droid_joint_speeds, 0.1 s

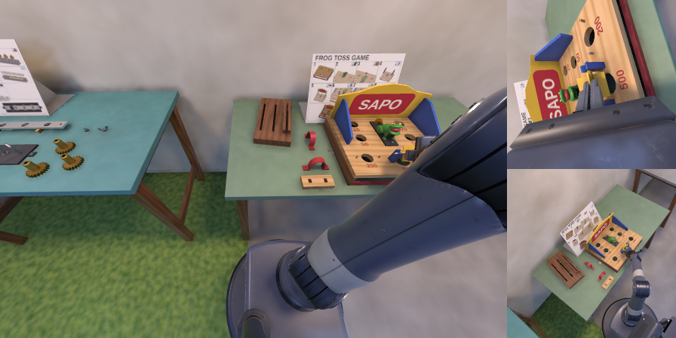R joints 55 18 101 55 16 -1, 407 -407 126, 62 -49 -61, -70 -1 -71, 2. Torso joints 304. Base. Head 0 53. Camera 14 152 561, 60 0 -80, 0 -100 0

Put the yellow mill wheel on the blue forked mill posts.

[-0.01, 0.00, 0.02, 0.05, -0.02, -0.04, 1.00, 0.000, 0.000, 0.000, 0.00, 0.00, 0.00]
